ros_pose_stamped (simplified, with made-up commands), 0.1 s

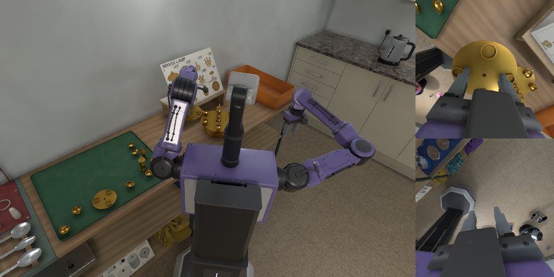R 456 -308 1029, 0 0 -100, 42 -91 0, 42. L 531 231 1052, -1 1 -100, 99 -14 -1, 67. Base. Camera -558 38 1832, 74 6 -67, 11 -99 4
right_pose: {position: {x: 0.4564, y: -0.3085, z: 1.0290}, orientation: {x: -0.976, y: -0.216, z: 0.002, w: 0.001}}
right_gripper: {position: 0.0421}
left_pose: {position: {x: 0.5307, y: 0.2314, z: 1.0515}, orientation: {x: -0.755, y: -0.656, z: 0.001, w: 0.005}}
left_gripper: {position: 0.0665}
base: {forward: 0.0000, left: 0.0000, turn_left: 0.000}

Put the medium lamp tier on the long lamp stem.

right_pose: {position: {x: 0.4559, y: -0.3085, z: 1.0291}, orientation: {x: -0.976, y: -0.216, z: 0.002, w: 0.002}}
left_pose: {position: {x: 0.5497, y: 0.1528, z: 1.0590}, orientation: {x: -0.804, y: -0.595, z: 0.001, w: 0.000}}
left_gripper: {position: 0.0795}
